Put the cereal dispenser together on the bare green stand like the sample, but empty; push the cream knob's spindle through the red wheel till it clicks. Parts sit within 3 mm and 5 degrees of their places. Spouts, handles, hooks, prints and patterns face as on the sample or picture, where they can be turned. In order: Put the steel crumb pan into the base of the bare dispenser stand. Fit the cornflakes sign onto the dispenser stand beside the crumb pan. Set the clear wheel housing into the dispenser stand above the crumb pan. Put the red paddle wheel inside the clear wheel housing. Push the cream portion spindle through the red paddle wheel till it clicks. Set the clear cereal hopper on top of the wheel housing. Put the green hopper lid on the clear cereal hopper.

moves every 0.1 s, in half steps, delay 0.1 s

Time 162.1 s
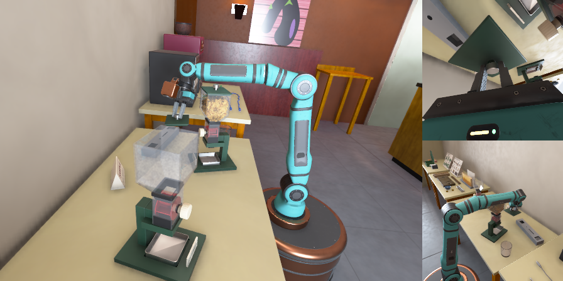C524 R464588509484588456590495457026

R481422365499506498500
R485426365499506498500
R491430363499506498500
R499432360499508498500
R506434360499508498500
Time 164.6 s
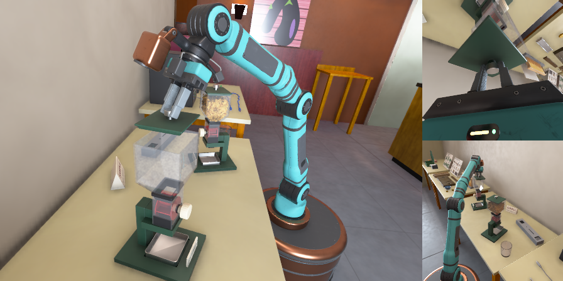C524 R479542376465587464571499429026

R513512455
R509508477501502502500
R504502492
hold
hold
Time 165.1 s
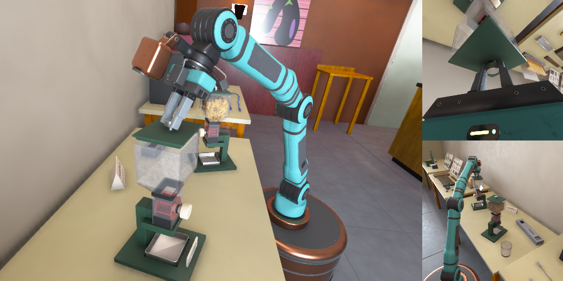C524 R480544370464587465570500428026

hold
hold
hold
R502496503
R502496506
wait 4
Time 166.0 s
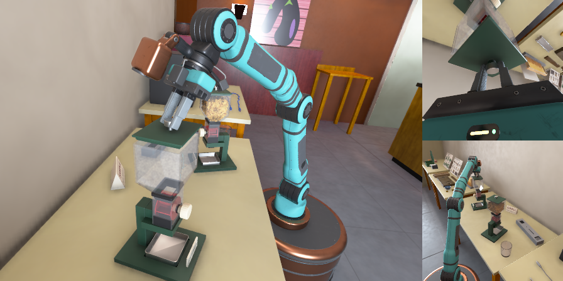C524 R480544370464587465570500428026

R501502504498500501500
R500508507
R500514507
R502518506
R502518503
R502516503
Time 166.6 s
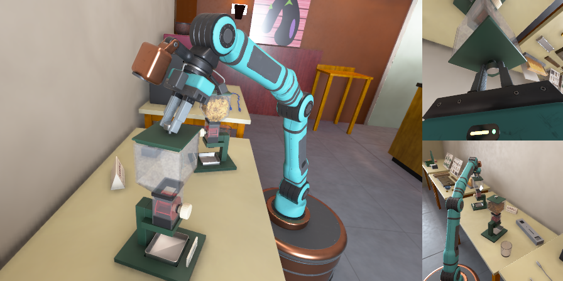C524 R480548371464586465570500428026

hold
R502504503
R502500503
hold
hold
R501500502500500500518
